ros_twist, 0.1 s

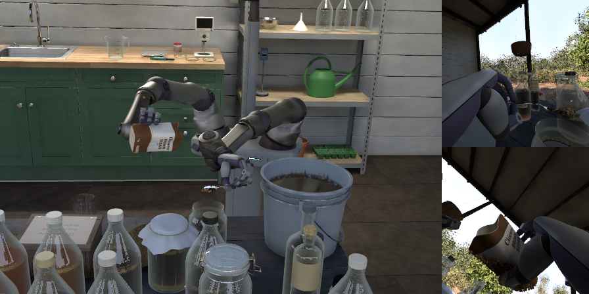R 816 -74 322, 92 38 -11, 4 17 98, 78, tips 18 1 137, 27 97 139, 6 93 138, -16 96 134. L 861 221 205, 73 29 -62, -15 -81 -56, 0, tips 18 -41 112, 24 -58 113, 6 -37 102, -11 -28 77. Camera 2185 616 856, -89 -30 -35, -33 94 3

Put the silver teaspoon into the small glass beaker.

right_twist: {linear: {x: 0.000, y: 0.000, z: 0.000}, angular: {x: 0.00, y: 0.00, z: 0.00}}
right_gripper: {position: 0.062}
right_thumb: {thumb_x: 0.000, thumb_y: 0.000, thumb_z: 0.000}
right_index: {index_x: 0.000, index_y: 0.000, index_z: 0.000}
right_middle: {middle_x: 0.000, middle_y: 0.000, middle_z: 0.000}
right_ring: {ring_x: 0.000, ring_y: 0.000, ring_z: 0.000}
left_twist: {linear: {x: 0.000, y: 0.000, z: 0.000}, angular: {x: 0.00, y: 0.00, z: 0.00}}
left_gripper: {position: 0.000}
left_thumb: {thumb_x: 0.000, thumb_y: 0.000, thumb_z: 0.000}
left_index: {index_x: 0.000, index_y: 0.000, index_z: 0.000}
left_middle: {middle_x: 0.000, middle_y: 0.000, middle_z: 0.000}
left_ring: {ring_x: 0.000, ring_y: 0.000, ring_z: 0.000}
